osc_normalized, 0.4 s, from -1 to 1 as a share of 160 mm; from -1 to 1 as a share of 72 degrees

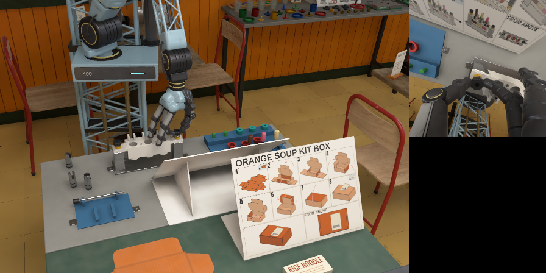R 480 300 931, 1 0 -100, 50 -87 1, 22, tips 0 -25 176, 30 95 176, 0 20 178, -30 94 176. Base. Camera 1815 249 1786, -83 10 -55, 9 100 3

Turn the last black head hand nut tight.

[0.015, 0.009, -0.001, 0.000, -0.003, -0.013, 0.91, 0.000, 0.000, 0.000, 0.000, 0.000, 0.000, 0.000, 0.000, 0.000, 0.000, 0.000, 0.000, 0.000, 0.000, 0.000]
